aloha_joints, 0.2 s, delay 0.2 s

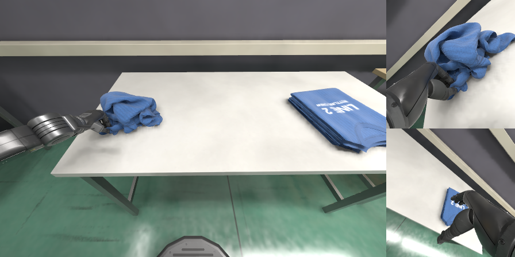R joints 157 80 -93 97 96 -106 17, 375 -460 364, 0 0 -100, 100 0 0, 96, tips 15 -12 123, 21 106 124, 4 106 125, -13 107 122, -28 104 102. L joints 89 75 -92 109 -138 42 -123, 567 363 26, 26 0 -96, -96 0 -26, 1, tips 15 -36 125, 22 -52 126, 3 -52 127, -12 -47 122, -28 -49 109. Torso joints 185. Base. Head 0 38. Camera 157 -1 467, 68 0 -73, 0 -100 0
[1.560, 1.303, -1.597, 1.906, -2.416, 0.738, -2.141, 0.01, 0.015, -0.036, 0.125, 0.022, -0.052, 0.126, 0.003, -0.052, 0.127, -0.012, -0.047, 0.122, -0.028, -0.049, 0.109, 2.733, 1.396, -1.626, 1.686, 1.670, -1.859, 0.303, 1.00, 0.015, -0.012, 0.123, 0.021, 0.106, 0.124, 0.004, 0.106, 0.125, -0.013, 0.107, 0.122, -0.028, 0.104, 0.102, 0.185, 0.000, 0.000, 0.000, -0.002, 0.663]

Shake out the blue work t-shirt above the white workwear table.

[1.553, 1.297, -1.599, 1.895, -2.422, 0.729, -2.138, 0.00, 0.022, -0.083, 0.098, 0.018, -0.024, 0.112, 0.005, -0.036, 0.118, -0.012, -0.047, 0.122, -0.028, -0.050, 0.109, 2.733, 1.396, -1.626, 1.686, 1.670, -1.859, 0.303, 1.00, 0.015, -0.012, 0.123, 0.021, 0.106, 0.124, 0.004, 0.106, 0.125, -0.013, 0.107, 0.122, -0.028, 0.104, 0.102, 0.185, 0.000, 0.000, 0.000, -0.002, 0.663]
